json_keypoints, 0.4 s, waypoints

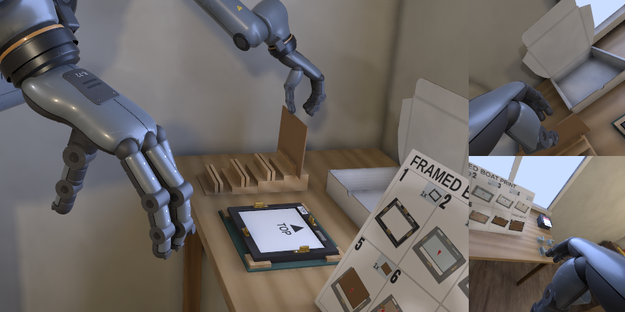R 528 -274 341, 0 0 -100, 100 0 0, 96, tips 17 -13 122, 29 106 123, 6 107 125, -18 107 121. L 465 623 201, -5 -5 -100, -82 -57 7, 28, tips 17 -25 123, 26 -69 125, 6 -69 124, -15 -70 121. Base. Camera 788 -700 587, -32 88 -35, 93 36 5
{"right": {"points": [528.1, -273.9, 461.1, 470.1, -273.9, 341.1, 586.1, -273.9, 341.1], "thumb": [16.8, -12.7, 121.9], "index": [29.1, 106.0, 123.5], "middle": [5.6, 107.0, 124.6], "ring": [-18.0, 106.8, 121.1]}, "left": {"points": [471.7, 629.4, 320.3, 445.9, 609.6, 202.4, 485.0, 636.7, 198.9], "thumb": [17.0, -24.8, 123.3], "index": [25.5, -68.8, 124.6], "middle": [5.6, -69.2, 124.4], "ring": [-14.6, -69.6, 120.8]}, "base": [0.0, 0.0, 0.000]}

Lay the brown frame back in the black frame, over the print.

{"right": {"points": [528.2, -274.6, 460.9, 470.2, -274.6, 340.9, 586.2, -274.6, 340.9]}, "left": {"points": [470.7, 632.1, 320.0, 444.9, 613.0, 201.9, 484.1, 640.2, 198.6], "thumb": [17.1, -24.5, 123.4], "index": [25.4, -68.9, 124.6], "middle": [5.6, -69.8, 124.4], "ring": [-14.9, -69.7, 120.9]}}
